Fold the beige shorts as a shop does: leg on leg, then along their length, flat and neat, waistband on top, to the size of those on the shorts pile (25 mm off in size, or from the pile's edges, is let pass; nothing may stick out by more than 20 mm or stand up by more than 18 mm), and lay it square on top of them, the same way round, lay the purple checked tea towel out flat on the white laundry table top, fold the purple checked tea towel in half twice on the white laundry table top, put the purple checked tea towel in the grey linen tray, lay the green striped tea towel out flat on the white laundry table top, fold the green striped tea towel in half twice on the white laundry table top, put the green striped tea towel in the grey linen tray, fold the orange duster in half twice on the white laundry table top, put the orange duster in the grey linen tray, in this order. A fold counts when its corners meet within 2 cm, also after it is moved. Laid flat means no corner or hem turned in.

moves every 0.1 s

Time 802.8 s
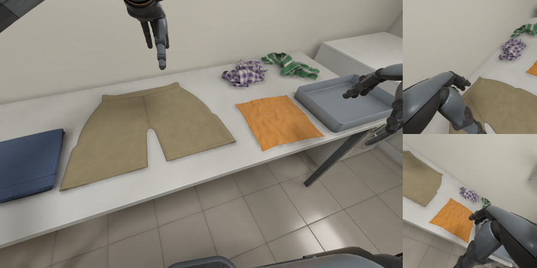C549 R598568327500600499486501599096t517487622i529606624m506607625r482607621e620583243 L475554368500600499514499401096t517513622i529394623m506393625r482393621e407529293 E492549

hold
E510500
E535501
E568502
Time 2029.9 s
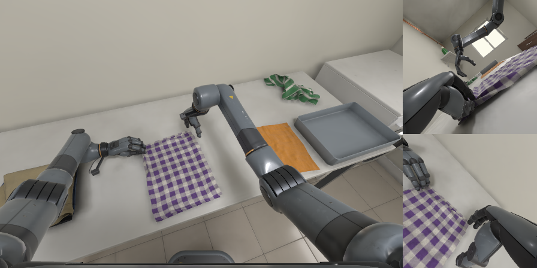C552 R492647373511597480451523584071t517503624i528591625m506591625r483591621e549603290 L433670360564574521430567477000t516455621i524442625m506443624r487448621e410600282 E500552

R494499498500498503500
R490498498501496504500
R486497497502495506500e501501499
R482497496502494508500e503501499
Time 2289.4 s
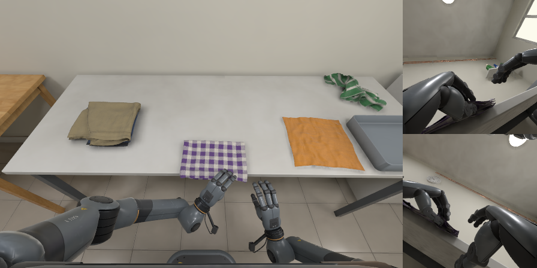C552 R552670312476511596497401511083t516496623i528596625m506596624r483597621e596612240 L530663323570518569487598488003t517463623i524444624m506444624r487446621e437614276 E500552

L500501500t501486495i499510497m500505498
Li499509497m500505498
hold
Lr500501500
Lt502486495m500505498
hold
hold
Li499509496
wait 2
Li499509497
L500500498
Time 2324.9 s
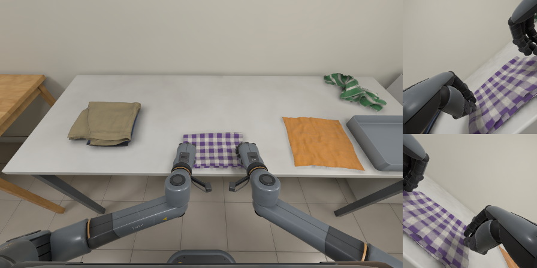C552 R538653345497588548495452588000t517539623i524554625m506554625r487552621e604606239 L492652345503588547493547412000t517460624i524447625m506448625r487448621e409613258 E500552

R490515513490500499500m500497500 L501514514490500500500t500493498i500505498m500502499e508500512
R494515505493500499500i500498499m500499499 L501514507494500501500t500496499i500503499e506501507
R497513501t501506498i500496498m500498499 L500513503e504501503
R499511499i500496498 L500511501
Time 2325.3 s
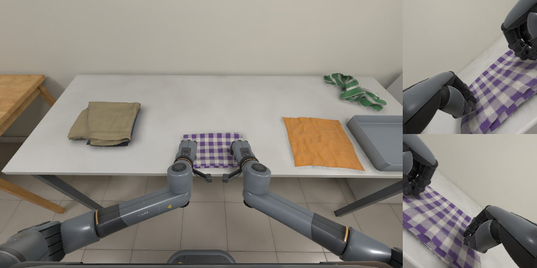C552 R534659348498593537494462593000t517540623i524552624m506552624r487552621e601608247 L492659349502593538492538408000t516459624i524448625m506449624r487448621e412613262 E500552

R500507499t500503499i500497499m500499500 L500506500
Lt501496499r500504500
Rt500504499m500499500r500496500 Lt501493498i500505499
Rt501505498i500496499
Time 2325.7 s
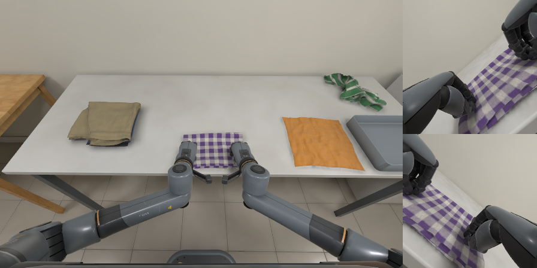C552 R534661348498593538494462592000t517541623i524552624m506551624r487551621e601608246 L492660349502593538492538408000t517459624i524448625m506449624r487451621e412613261 E500552

Li500505498m500502499
hold
R500501500 Li500505498
Rt501505499m500499499 L500501500
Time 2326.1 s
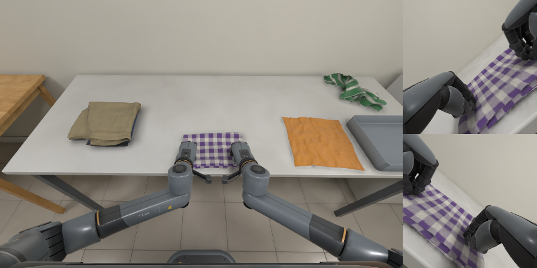C552 R534661348498593538494462592000t517541623i524552625m506551624r487548621e600608246 L492660349502592538492538408000t516459624i524448625m506449624r487452621e412613261 E500552

R500502500
R500502500 L500501500
R500502500 L500502500
R500502500
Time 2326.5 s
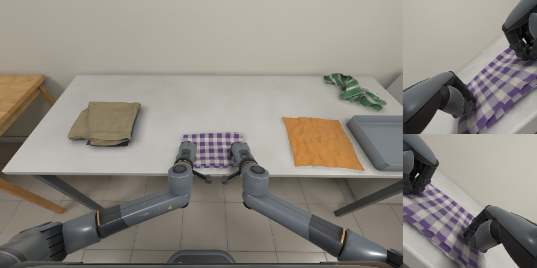C552 R534662348498593538494462592000t517541623i524552625m506551624r487548621e600609246 L492661349502592538492538408000t516459624i524448625m506449624r487452621e412613262 E500552

R500502500 L500501500
R500503500 L500502500
hold
R501502500 L500502500
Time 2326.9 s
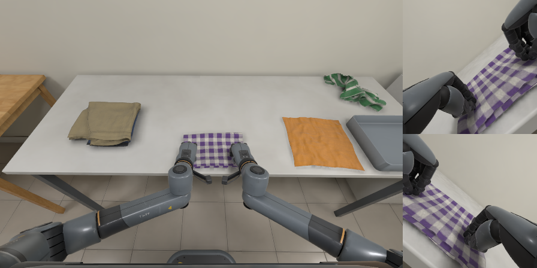C552 R534662348498593538495462592000t517542623i524552625m506551624r487548621e600609246 L492661349502592538492538408000t516458623i524448625m506449624r487452621e413613262 E500552

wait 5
R500502500 L500502499
R500502498 L500502498
R500502495 L500501495
R500502492 L499501492
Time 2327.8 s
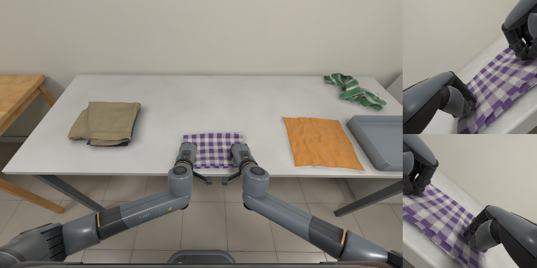C552 R534662347498593538495462592000t517543623i524553625m506551624r487548621e600609245 L492661348502592538492538408000t516458623i524448625m506449624r487452621e412614261 E500552

R500502490 L499502490
R500502490 L500502490
R500502490 L500501490
R500502491 L500501490
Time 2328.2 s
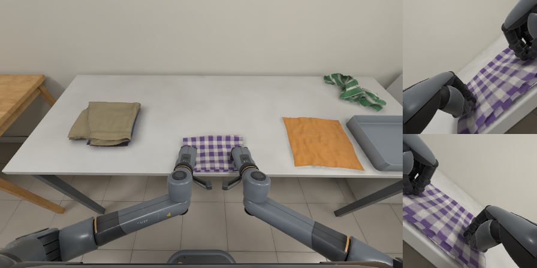C552 R534662343498593538495462592000t517543623i524553625m506551624r487548621e601609242 L492661344502592538492538408000t516458623i524448625m506449624r487452621e411614258 E500552

R501502491 L500502490
R501502490 L500502490
R500502490 L500501490
R500502490 L499501490
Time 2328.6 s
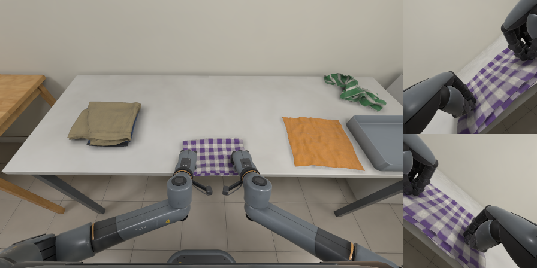C552 R534662339498592538495462592000t517543623i524553625m506552624r487548621e602608239 L492661340502592538492538408000t516458623i524448625m506449624r487452621e410614255 E500552

R500503491 L499502491
R500502492 L500502492
R500502493 L500502494
R500503495 L500502495
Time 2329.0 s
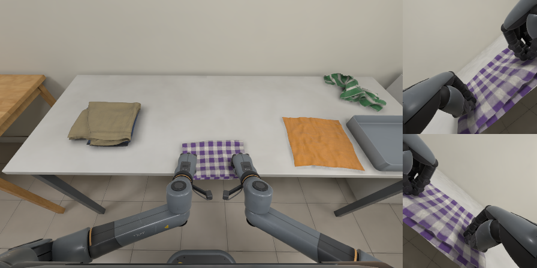C552 R534662336498592538495462592000t517543623i524553625m506552624r487548621e602608236 L492661337502592538492538408000t516457623i524448625m506449624r487452621e410614253 E500552

hold
R500502499
R501502499
hold
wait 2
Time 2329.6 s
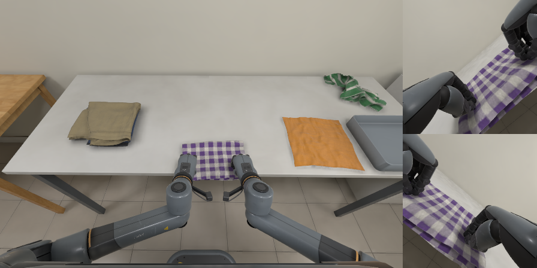C552 R534662335498592538495462592000t517543623i524553625m506552624r487548621e602608236 L492661336502592538492538408000t516457623i524448625m506449624r487452621e410614253 E500552

R500495498501500500500 L500494497501500499500
R501488495504500501500 L500487494504500499500
R502486492508499501500t501502499i500497499m500500499r500502500 L499485492507500499500t501497499i500503499m500501500r500498500
R502488490510499501500t500499500i500501499m500502500r500505500 L499487489510500499500t501500499i500500499m500498500r500496500
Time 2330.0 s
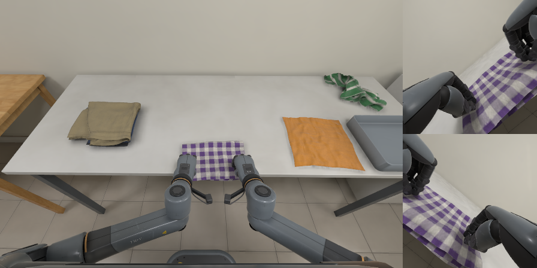C552 R534658333497590543495456590000t517542623i524553625m506551624r487548621e603607232 L492657333504590543493543410000t516458623i524448625m506449624r487452621e408614250 E500552

R502491488511499501500t500492500i501510501m500507500r499509500e504495484 L498491487512500499500t500508500i501493500m500493500r499492500
R501495486512498501500t500496501i500503500m500504501r499507500e504494485 L499494487512500499500t500502500i500498499m500497500r500495500
R501497486513498501500t500492501i501507500m500508501r499510500e504493486 L499497487512500499500t500507501i501493500m500493501r499493500
R502498486512498501500t500497500i500501499m500503500r500505500 L498498486512501499500t500503500i500497500m500497500
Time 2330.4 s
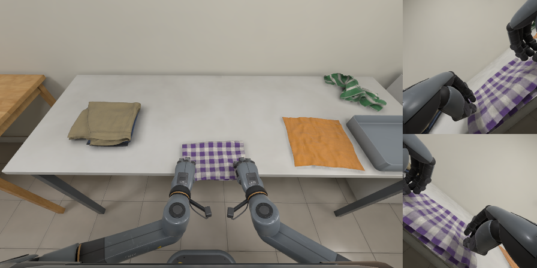C552 R535655328495581559493441580005t516536624i524558625m506557625r487557620e605604225 L491654328505581559494559419002t516463623i524444624m506444625r487445621e406613246 E500552

R502499485512498501500t500492500i501507500m500508500r499508500 L498499486512501499500t500508500i501492500m500491500r499492500
R501500485512498501500t500498500i500501500m500501500r500501500 L499500487512500499500t500502500i500498500m500498500r500497500
R501500487512498502500t500494500i501506500m500506500r500506500 L499500488513500499500t500506500i501494500m500494500r499493500
R502501489512498502500t500498500i500502500m500502500r500502500 L499500489512500499500t500502500i500498500m500498500r500497500
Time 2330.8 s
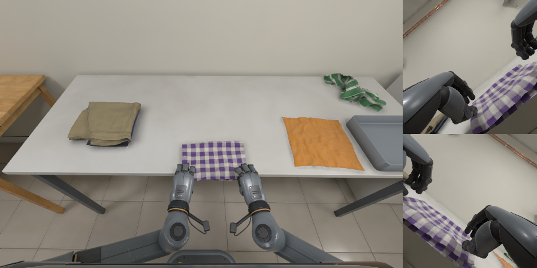C552 R536654322492568573493427568015t516531624i525562625m506562625r486563621e607602224 L490653323506568573495573432013t516468624i525438625m506438625r486438621e405613243 E500552

R502502490512498501500t500493500i501508500m500508500r499507500 L500502490512500499500t500508500i501492500m500492500r499492500
R502503491512499501500t500498500i500502500m500502500r500501500 L500503491512500499500t500502500i500498500m500498500r500498500
R502504491511500502500t500493500i501506500m500506500r499506500 L500504491511501499500t500506500i501494500m500494500r499494500
R502505492511500502500t500498500i500501500m500501500r500502500 L500504491511501499500t500502500i500499500m500499500r500498500
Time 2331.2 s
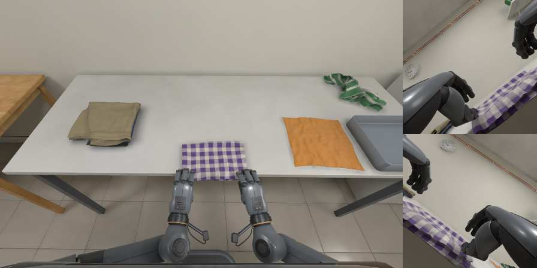C552 R536655318489556582493417555025t516526624i525568625m506568624r486567621e607602225 L490653319507556583496583445024t516473624i525433625m506433625r486433621e406614243 E500552

R501506493511500501500t500493500i501507500m500507500r499507500 L500506492511500499500t500507500i501493500m500493500r499493500
R502508493511500501500t500498500i500501500m500502500r500502500 L500508492511500499500t501502500i500498500m500498500r500499500
R503509493511500502500t500493500i501506500m500507500r499506500 L500509493511500499500t501507500i501493500m500493500r499494500
R502510494511500502500t500498500i500501500m500501500r500501500 L500510494511500500500t500502500i500499500m500499500r500499500
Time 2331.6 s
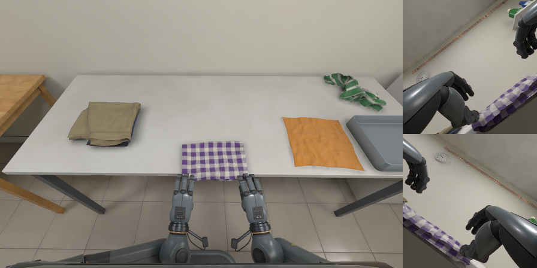C552 R537657315488538592495408538035t516521624i526572625m506573625r485573621e603606227 L490656316508538592497592462034t517478624i526428625m506428625r485428621e410616244 E500552

R501511496511500501500t500493500i501507500m500506500r499507500 L500511496511500500500t500507500i501494500m500494500r499493500
R502512498510500501500t501499500i500502500m500501500r500501500 L500512498511500499500t500502500i500499500m500499500r500498500
R502514502510500501500t501493500i501507500m500507500r499507500 L500514501511500499500t500507500i501493500m500493500r499493500
R501515505510500502500t500499500i500501500m500501500r500501500 L500515505510500499500t500502500i500499500m500498500r500499500
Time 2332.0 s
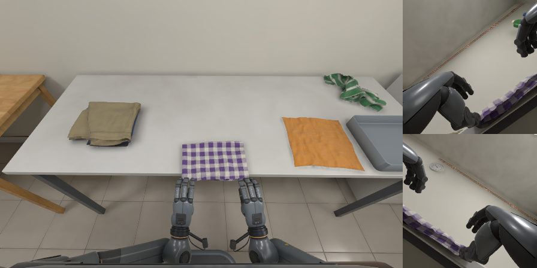C552 R538662314487522597497402522045t517516624i526578625m506578625r485578621e596612231 L490661315508521597498598479044t517483624i526423625m506423625r485423621e419620247 E500552

R500513507508500501500t500493500i501506500m500507500r499507500 L500513506507500499500t500507500i501493500m500493500r499494500
R500510506506501500500t500490500i501509500m500509500r499509500 L500510505505500500500t500510500i501490500m500490500r499490500
R500505503t500491500 L499505503m500491500
hold
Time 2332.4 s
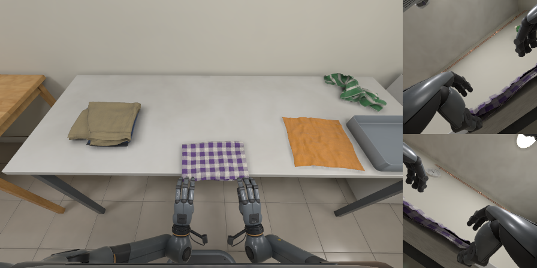C552 R538666316487512598498401512063t517507624i527587625m506587625r484587621e589616236 L490665317509513599499599487063t517493624i527413625m506413625r484413621e426621249 E500552

L500500500500500500500
hold
hold
R500502503t500499500m500501500r500501500 L500502503m500499500
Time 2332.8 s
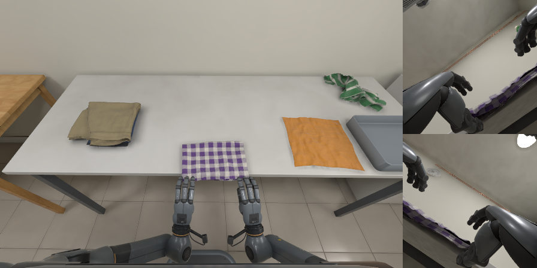C552 R538666316488513598498401513067t517505624i527588625m506589625r484589621e589616236 L490665317509513599499599487067t517495624i527411625m506412625r484411621e426622249 E500552

R500503507501499501500t500498500i500502500m500502500r500502500 L500503507t500501500i500499500m500498500r500499500
R500503511 L500503511501499500500
R500502514501500500500t500498500i500502500m500502500r500502500 L500503514t500502500i500498500m500498500r500498500
R501502515 L500502515501500500500
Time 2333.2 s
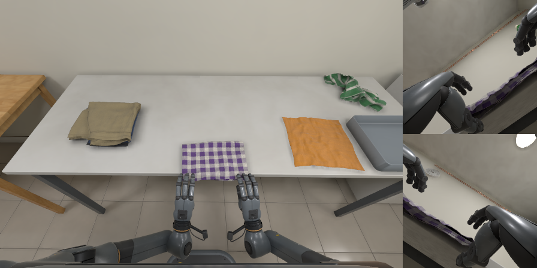C552 R538667321487511598499401511070t517503624i528590625m506590625r484590621e587617239 L490666322508512599499599488070t517496624i527410625m506410625r484410621e429622252 E500552

R501501515501500500500i500501500 L500501515501500500500
R500499516 L500500516
R500497515t500501500i500499500m500499500r500499500 L500497516r500501500
R500494508t500504500i500498500 L500494508t500495500i500503500m500501500
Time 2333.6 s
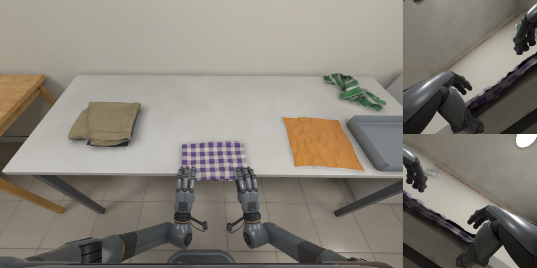C552 R538667327487510599499401510072t516503624i528591625m506591625r483591621e585618243 L490666329508511599499599489071t517497624i528409625m506409625r483409621e431622255 E500552

R500491500t500501500m500498500r500497500 L500491500t500498500i500502500m500502500r500502500
R500491495m500499500r500496500 L500491496i500501500m500501500r500504500
R500492495499500500500t500504500i500497500m500498500r501494500 L500492495499500500500t500495500i500503500m500503500r501507500
R500493497t501506500i500496500m500498500 L500493497t500493500i500504500
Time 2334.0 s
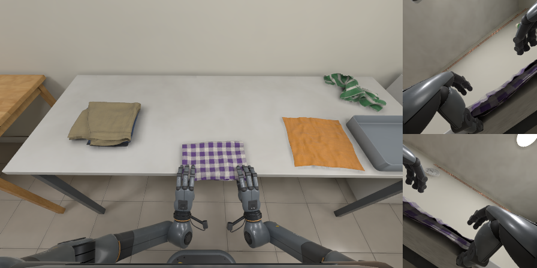C552 R538663327487511598499401511068t517504624i527589625m506589625r484587621e589616242 L490662328508512599499599488067t517495624i527412625m506411625r484413621e427621255 E500552

R499494499499500500500i500497500 L499494499499500500500t500495500i500503500
R500495499498500500500t500501500i500498500m500498500r500498500 L500495500499500500500t500494500i500504500m500503500r500503500
R500495499t500504500i500495500m500495500r500496500 L500496499499500500500t500497500i500504500m500505500r500503500
R500496500m500495500 L500496499499500500500t500497500i500505500m500505500
